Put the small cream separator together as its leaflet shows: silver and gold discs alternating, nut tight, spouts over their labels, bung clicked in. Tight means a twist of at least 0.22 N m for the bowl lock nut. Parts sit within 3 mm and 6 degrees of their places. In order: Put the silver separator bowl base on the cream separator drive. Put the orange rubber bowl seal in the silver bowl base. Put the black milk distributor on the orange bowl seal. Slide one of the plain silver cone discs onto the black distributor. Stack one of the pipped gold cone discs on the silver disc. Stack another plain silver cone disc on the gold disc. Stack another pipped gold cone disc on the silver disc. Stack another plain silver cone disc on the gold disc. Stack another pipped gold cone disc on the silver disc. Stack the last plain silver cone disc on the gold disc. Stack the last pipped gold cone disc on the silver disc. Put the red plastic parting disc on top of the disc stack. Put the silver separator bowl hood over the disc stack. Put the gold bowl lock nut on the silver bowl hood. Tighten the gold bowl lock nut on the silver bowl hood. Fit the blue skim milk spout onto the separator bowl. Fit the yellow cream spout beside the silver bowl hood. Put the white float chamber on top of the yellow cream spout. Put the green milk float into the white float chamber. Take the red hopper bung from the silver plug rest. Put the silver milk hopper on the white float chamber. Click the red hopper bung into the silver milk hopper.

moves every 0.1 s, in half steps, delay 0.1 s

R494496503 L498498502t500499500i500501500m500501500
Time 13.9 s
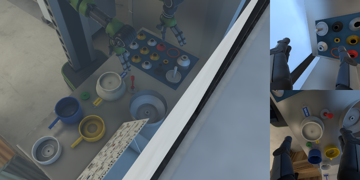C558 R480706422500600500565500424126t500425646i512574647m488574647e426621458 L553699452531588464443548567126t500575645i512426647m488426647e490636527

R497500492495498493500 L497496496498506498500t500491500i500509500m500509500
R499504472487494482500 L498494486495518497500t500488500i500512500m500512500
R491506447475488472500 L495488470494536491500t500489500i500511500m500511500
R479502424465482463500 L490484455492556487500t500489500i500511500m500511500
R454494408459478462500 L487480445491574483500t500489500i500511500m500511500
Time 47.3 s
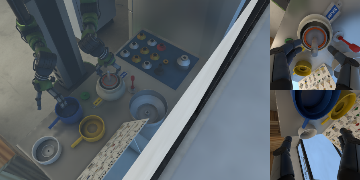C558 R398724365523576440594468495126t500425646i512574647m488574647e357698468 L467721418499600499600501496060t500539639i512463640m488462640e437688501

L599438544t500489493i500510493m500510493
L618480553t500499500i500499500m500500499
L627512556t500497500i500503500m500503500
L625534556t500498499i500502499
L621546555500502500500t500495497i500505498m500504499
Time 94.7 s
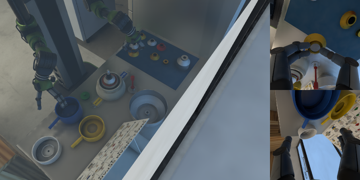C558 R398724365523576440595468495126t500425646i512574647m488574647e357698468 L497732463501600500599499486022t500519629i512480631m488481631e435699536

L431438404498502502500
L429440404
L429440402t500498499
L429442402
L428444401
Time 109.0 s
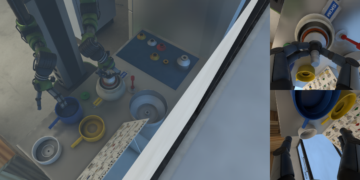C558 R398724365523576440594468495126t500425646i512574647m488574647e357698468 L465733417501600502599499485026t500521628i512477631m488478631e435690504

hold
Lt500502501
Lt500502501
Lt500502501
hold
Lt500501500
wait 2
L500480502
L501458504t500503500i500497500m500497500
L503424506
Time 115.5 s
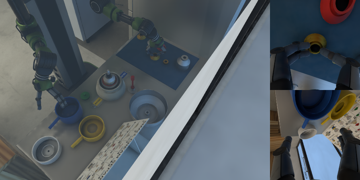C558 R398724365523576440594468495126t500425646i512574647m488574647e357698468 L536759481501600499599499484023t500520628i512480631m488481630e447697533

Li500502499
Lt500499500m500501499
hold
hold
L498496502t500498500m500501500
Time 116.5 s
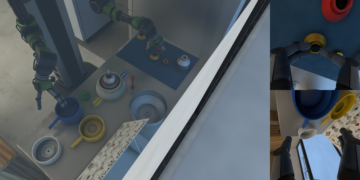C558 R398724365523576440595468495126t500425646i512574647m488574647e357698468 L534754479501600499599499484022t500520629i512481630m488482630e445697533

L420426432
L415426427m500502499
L412430426i500503500
L412432424
L412434424
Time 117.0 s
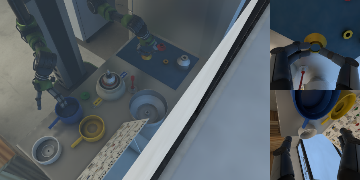C558 R398724365523576440595468495126t500425646i512574647m488574647e357698468 L517739464501600499599499484022t500520629i512481631m488482631e442697530

L412436424500498502500
L410438422
L410438422
L408442422
L408442422
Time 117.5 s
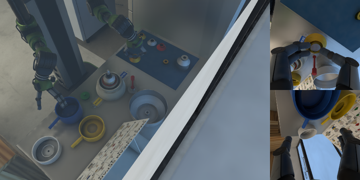C558 R398724365523576440595468495126t500425646i512574647m488574647e357698468 L498725446501600500599499485022t500520629i512481631m488482631e441696521

L407446420
L407448420
L407454420
L412462424
L422472432
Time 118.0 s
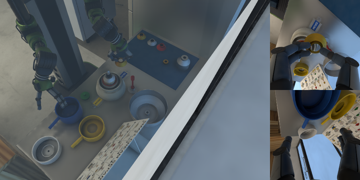C558 R398724365523576440594468495126t500425646i512574647m488574647e357698468 L478714429501600500599499485022t500520629i512481631m488482631e439691508

L433482442
L448492458
L463500472500498500500
L479502485
hold
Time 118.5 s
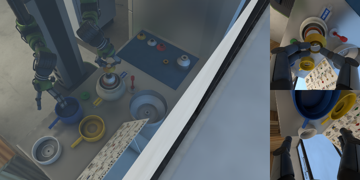C558 R398724365523576440594468495126t500425646i512574647m488574647e357698468 L466712418501600500599499485022t500520629i512481631m488482631e436688500

L498498500
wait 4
L501498504
hold
hold
L496518503500500498500
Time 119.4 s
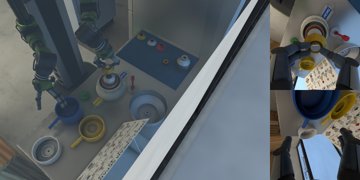C558 R398724365523576440594468495126t500425646i512574647m488574647e357698468 L465712417501600500599499485022t500520629i512481631m488482631e436688500

L494538503
L494560503
L496566503500500498500
L498566502
L500560502
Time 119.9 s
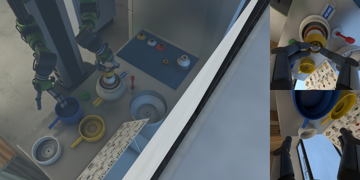C558 R398724365523576440594468495126t500425646i512574647m488574647e357698468 L465722417502600500599498485022t500520629i512481631m488482631e435689503

L500550502
L501538504t500497498i500502499m500501500
L501522504t500499500i500501500
Lt500501500i500499500m500499500
Lt500503501i500498500m500498500
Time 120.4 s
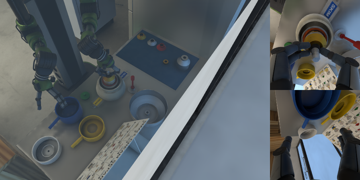C558 R398724365523576440594468495126t500425646i512574647m488574647e357698468 L465731417502600500599498485022t500520629i512481631m488481631e435690504

L498500502t500504500i500496500m500497500
Lt500504500i500496500m500496500
Lt500502500
Lt500501500
Li500499499
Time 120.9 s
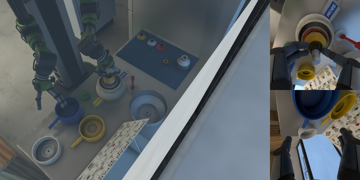C558 R398724365523576440594468495126t500425646i512574647m488574647e357698468 L465731417502600500599498485031t500524629i512476631m488477631e435690505

Li500500499
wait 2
L500482502
L501460504t500503500i500497500m500497500
L503430508
L511414518i500498500
L530420546500498500500
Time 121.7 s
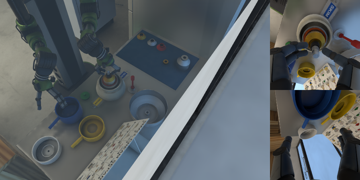C558 R398724365523576440594468495126t500425646i512574647m488574647e357698468 L465724418502600500599498485036t500527629i512474631m488474631e435690503

L549442575
L565472599500496500500
L575494607500496500500
L577512611
L577522611502496500500
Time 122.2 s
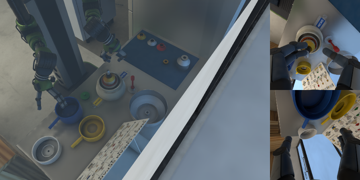C558 R398724365523576440594468495126t500425646i512574647m488574647e357698468 L477715435502600499599498487037t500527629i512474631m488474631e438694516

L573530609502496502500
L573534609500494500500
L573538607500494500500
L573540607
L573542605500496500500
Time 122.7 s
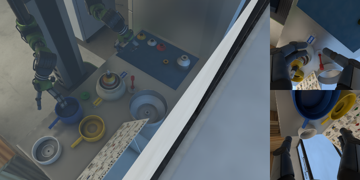C558 R398724365523576440594468495126t500425646i512574647m488574647e357698468 L493722458501600500600499491037t500527629i512474631m488474631e437698532

L573546605500496500500
L573546605
L571548606502496500500
L570548604502496498500
L570550602500496498500
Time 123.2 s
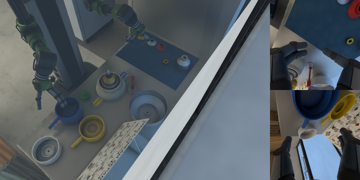C558 R398724365523576440594468495126t500425646i512574647m488574647e357698468 L509732480500600500600500493037t500527629i512474631m488474631e433699542

L570552602500496498500
L570552602500496500500
L568552600502496500500
L565550597500496498500
L559544583500496498500
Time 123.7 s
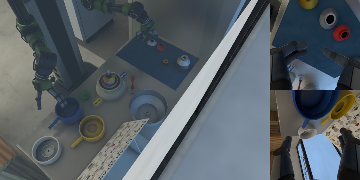C558 R398724365523576440594468495126t500425646i512574647m488574647e357698468 L524743502500600500600500496037t500527629i512474631m488474631e432699543

L548538571500496498500
L535528553
L524520536
L512510520
hold
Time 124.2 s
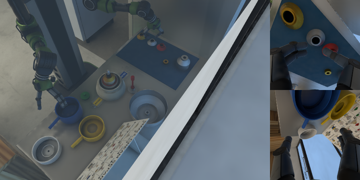C558 R398724365523576440594468495126t500425646i512574647m488574647e357698468 L533751515500600499600500498037t500527629i512474631m488474631e434699543

L499500504
hold
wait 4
L498498498
hold
hold
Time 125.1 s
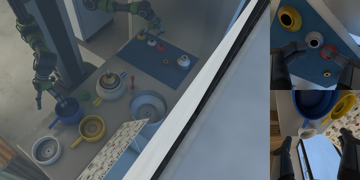C558 R398724365523576440595468495126t500425646i512574647m488574647e357698468 L534751515501600499600499498037t500527629i512474631m488474631e434699543

hold
L498518498
L498536498
L496548499
L498544500
